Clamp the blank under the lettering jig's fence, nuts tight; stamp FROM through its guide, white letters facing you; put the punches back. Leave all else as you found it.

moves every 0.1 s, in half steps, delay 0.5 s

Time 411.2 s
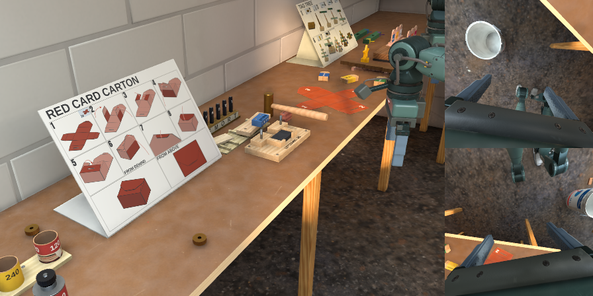C528 R651610563499600499478499402110e698567621 L591617462500600500522500597110e641573406

hold
B503501500
B510503499
B520507497
B530510495
B539513494
B546515494
B553518493
B559519492
B563521491
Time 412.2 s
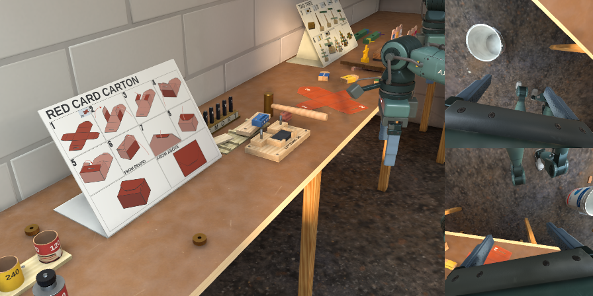C528 R646610563499600499478499403110e694567621 L585617462500600500523500597110e637573406

B566521490
B566522490
B565521491
B563521491
B560519492
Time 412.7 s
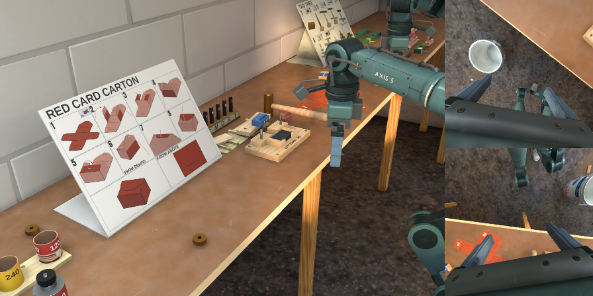C528 R619610562499600499475499403110e671567619 L556617463500600500525500597110e608573406

B554518492
B547515493
B539513494
B531510496
B521508497
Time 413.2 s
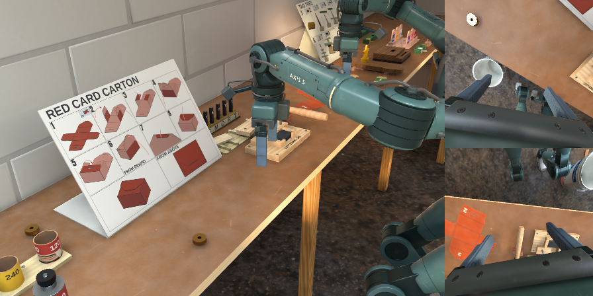C528 R585610563499600499472499404110e638567618 L518617466500600500529500596110e569573407

B511504499
hold
hold
hold
hold
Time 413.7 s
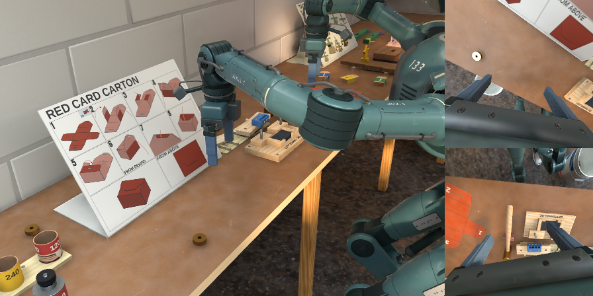C528 R564610564500600499470499405110e616567618 L495617468500600500531500595110e542573409

hold
hold
R473506492500488500460 L495498485500512500460
R441514484500476500460 L488498468500524500460
R419520479500468500460 L483498455500532500460
R412522477500466500460 L481496452500536500460
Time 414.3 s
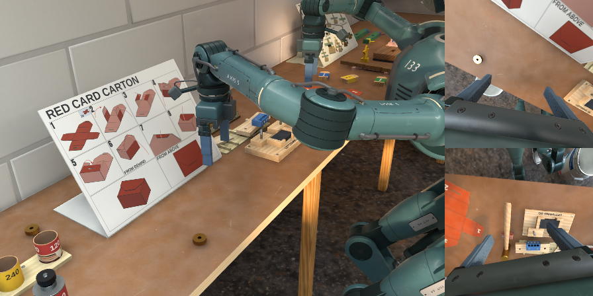C528 R563610564499600499470499405110e614567618 L494617468500600500531500595110e539573409

R409524476501464502466 L482494449500538500460
R409524476501462502500 L482494449500538500462
R409522476501462502500e436508449 L480496450500538500500
R407522477501462502500e438506444 L480494450498538501500
R405524476501462502500 L482496449498538501500
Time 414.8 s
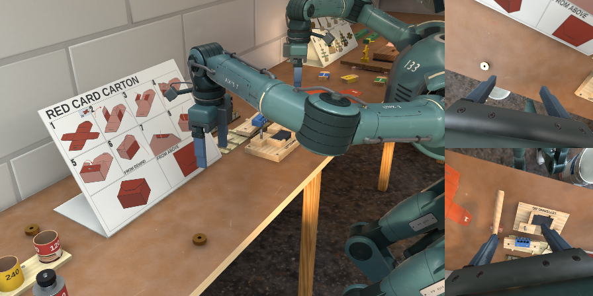C528 R550613561500600499487499401084e605568614 L491617462500600500547500588087e540574406

R406524475499462503500 L482496449500538500500
R406522475499462503500 L480496450499538498500
R407522477501464502500 L481494452499538498500
R410522478501464502500 L482494453500536500500
R414524478501466502500 L484496453500534500500
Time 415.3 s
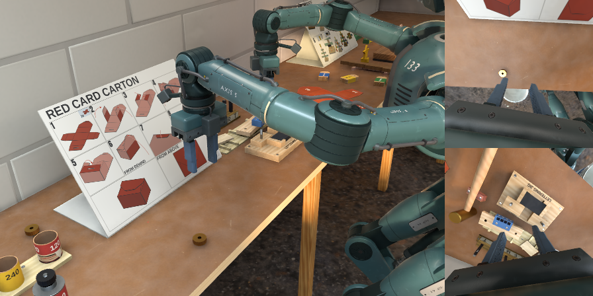C528 R526619554499600500521500402055e588571600 L486615448500600500575500566044e542575400

R431532482501472502500 L484496453498536501500e508494492
R451546487501480502500 L481496452498536501500
R473552494 L483494455500534500500
R488554497501496502500 L486496463500530500500
R496554500 L492498477500518500500
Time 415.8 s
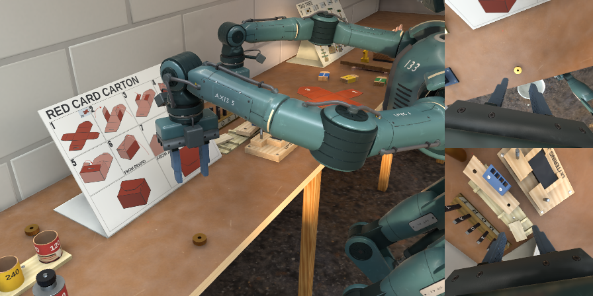C528 R502625548499600500552500414055e572576580 L481614435500600500593500538044e544576398

R500550500
R501534502e500510504 L499500498
hold
hold
R499500498
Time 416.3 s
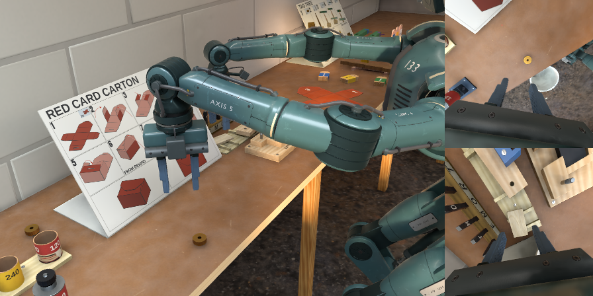C528 R493637546499600500562501422055e566584563 L477613424500600500600500509044e545575396

hold
R500500500
hold
hold
R501510502
R499522503
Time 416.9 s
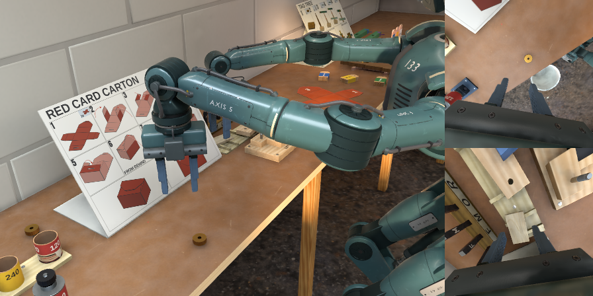C528 R493643546498600500562501421055e566587564 L477613423500600500600500508044e545575396

R499528503
R499524503
R501514502
hold
R500500500
hold
R500500500500500500481
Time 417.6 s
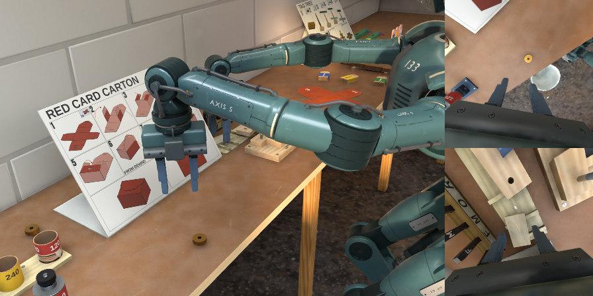C528 R492646546498600500562501421055e566589564 L477613423500600500600500508044e545575396

hold
hold
hold
hold
hold
R500500500500500500496
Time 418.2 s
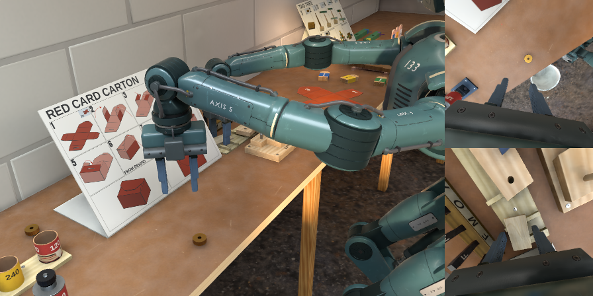C528 R493648547498600500562501421049e566590564 L477613423500600500600500508044e545575396

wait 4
R500472500 L502508504500488500500
R503442501 L503516507500476500500
R515426500500498500500 L506522508500466500500
R533430496499494498500 L508524508500462500500
R557446495499490498500e528460573 L508524509500462500500
R578464494500486500500e536464587 L507524510500464500500
R594482496500484500500 L507524510500464500500
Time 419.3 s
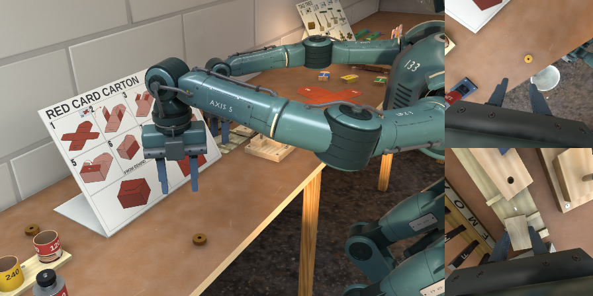C528 R493647546498600500562501422039e566589564 L477613423500600500599500511044e545575396

R602494493497482499500 L507524510500462500500
R603498492499482498500 L507524510499462503500
R604502494499482498500e544492561 L507524510498460501500e503502497
R597508493499482498500 L507524510500460500500e503502497
R586518493499484498500 L507524512500462500500e501504497
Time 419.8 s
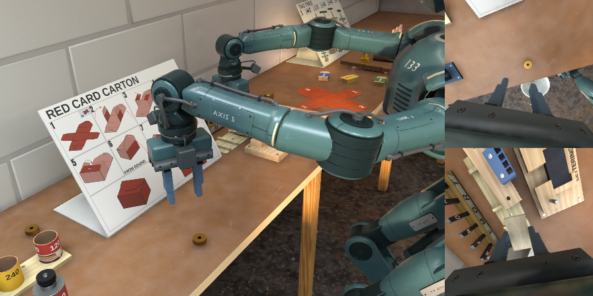C528 R504631546498600500567502426039e572579579 L478620426500600500590500543044e546578395

R559530496499490498500 L508526509500462500500
R531540497499494498500 L507526510500460500500
R513544499 L506526508500460500500
R502542499 L507526510500462500500
R500528500 L506534508501466502500
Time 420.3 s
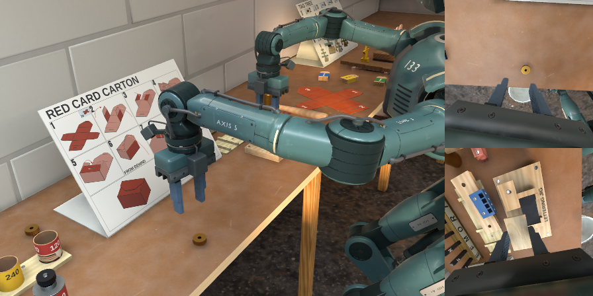C528 R530631544498600500578502438039e584577598 L480626429500600500570500572044e546579393

R500512500 L505546507500472500500
L503554503500482500500
L501554502500492500500
L500536500
L500514500
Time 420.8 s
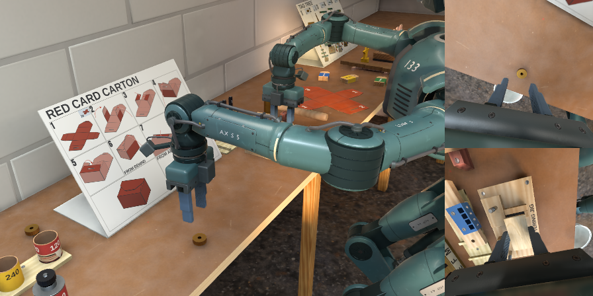C528 R539640543499600499581501442039e586581602 L482633431500600499540500591044e547582393

hold
hold
R498506501
R498512501
R498516501
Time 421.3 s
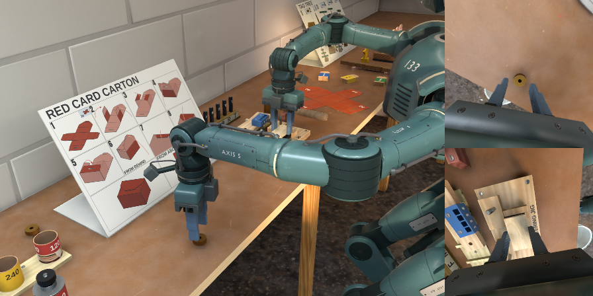C528 R539642543499600499581501442039e586582602 L483645432500600500527500596044e546586392

R500514500
R500508500
hold
hold
R500502500500500500510
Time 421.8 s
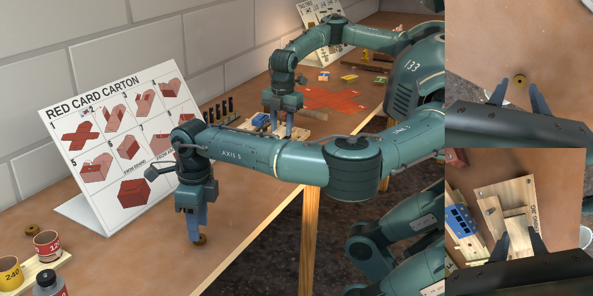C528 R538643544499600499581501442039e586583602 L483645432500600500527500596044e547586392

R500502500500500500509
hold
hold
hold
hold
R498472501 L500500500500462500500e502494499
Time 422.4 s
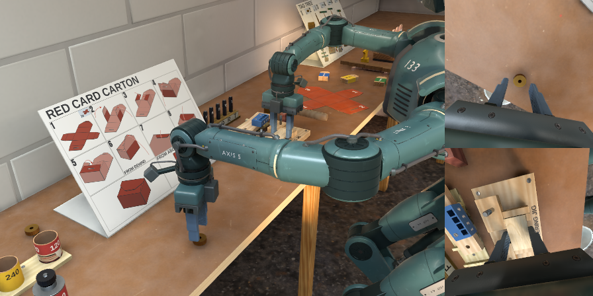C528 R538645544499600499581501442041e586584602 L483645432500600500527500596044e547586392

R496446506 L500500500500424500500
R485436526500498500500 L500500500500408500500
R473448549502494499500 L500502500500408500500
R462468569501492497500 L498500501501408502500e502494499
R456488580501490497500 L500500500501406502500
R455506583500490500500 L500498500500406500500
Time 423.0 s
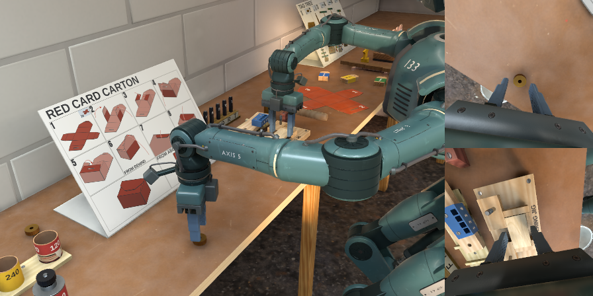C528 R538641544499600499581501442048e586583602 L483645432500600500509500600044e547586392

R458514575500490500500e508504508 L500500500499406498500
R471528550 L500500500500406500500
R486534523 L500500500498414501500
R497526508 L500500500500444500500e502494499
L501500502500478500500
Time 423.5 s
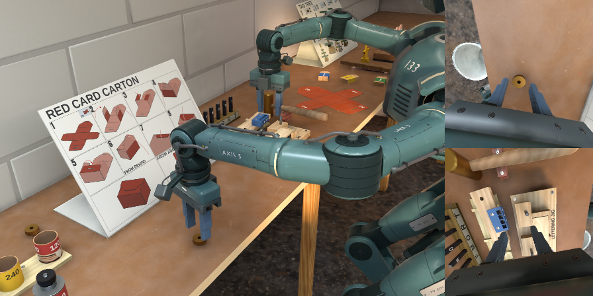C528 R530632559500600500585500447048e589579604 L483645432500600500432500573044e547585392

hold
R500500500500498500500 L500500500500498500500
hold
L500500500
hold
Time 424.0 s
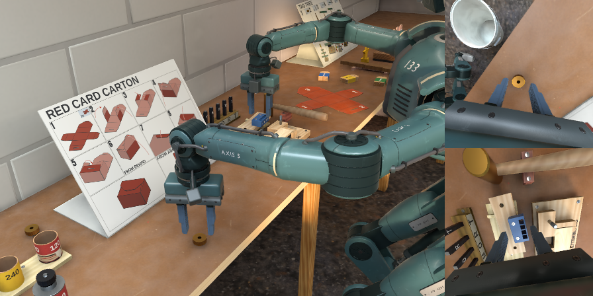C528 R525638569500600500587500450048e590582605 L483645432500600500401500514044e546585392

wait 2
R501512497 L500512500
R501526497 L500526500
R502532499 L501532502
R502528499 L501528502
R502516499501502502500 L503516501
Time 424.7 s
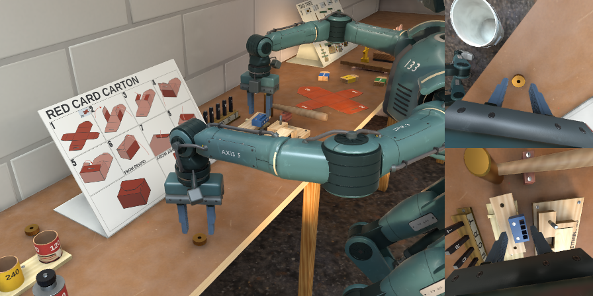C528 R525638569500600500587500451048e590582605 L483645433500600500401500513044e546585392

hold
R500500500500500500500
hold
hold
R500500500500500500481 L498500501500500500481
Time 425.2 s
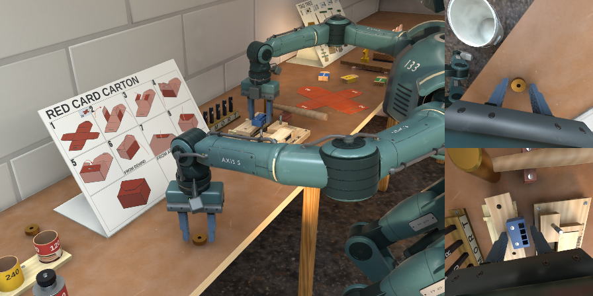C528 R525644568500600500587500451048e590585606 L483651433500600500401500513044e546587393

hold
L500500500
hold
hold
hold
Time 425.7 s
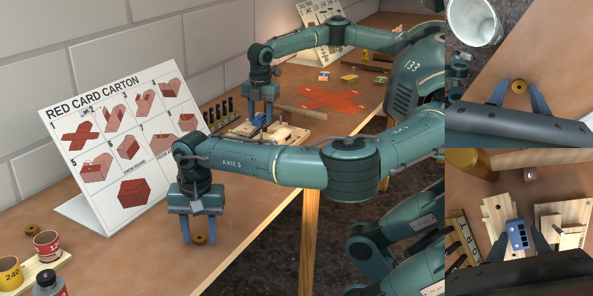C528 R525644568500600500587500451048e590585606 L483651433500600500401500513044e546587393

R500500500500500500495 L500500500500500500496
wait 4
R500474500
R500446500
R502428495
R507428486502502499500
R518442462500506500500e496466491
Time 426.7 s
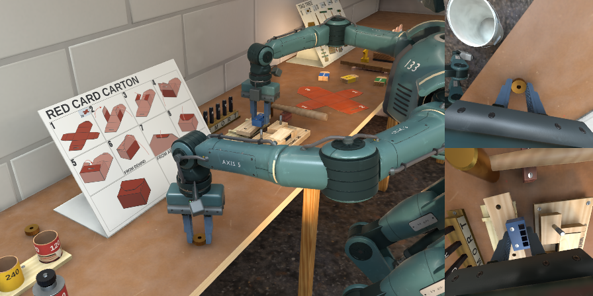C528 R525644568500600500587500451033e590585606 L483651433500600500401500513029e546587393

R531462436500508500500
R538482418500510500500
R539494415500512500500
R534506433500510500500
R525512452
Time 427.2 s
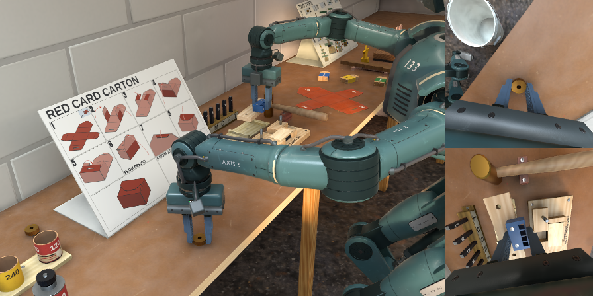C528 R526630566500600500586500450033e590580605 L483651433500600500401500513029e546587393

R513518475499502498500
R504520489
R501514497
hold
hold
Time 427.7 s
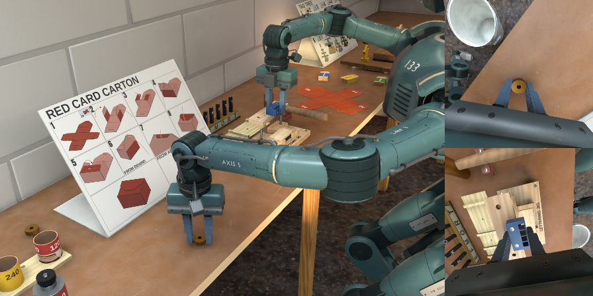C528 R535627547499600501582501442033e587576602 L483651433500600500401500513029e546587393

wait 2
R500502500499500503500
R499506498
R501508497
R501508497
R500510500
